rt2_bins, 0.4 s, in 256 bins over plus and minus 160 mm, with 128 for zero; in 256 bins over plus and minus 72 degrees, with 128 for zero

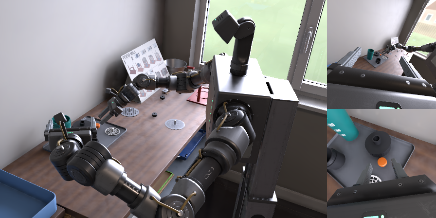R 642 -370 57, 67 25 -70, 34 -94 0, 55. L 562 334 456, 26 -96 -7, -96 -26 3, 110. Base. Camera 251 1254 1034, 4 -88 -48, -99 -8 7

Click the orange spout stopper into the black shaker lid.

0 139 132 111 128 128 128 127 128 128 128 128 128 128 0 128 128 128
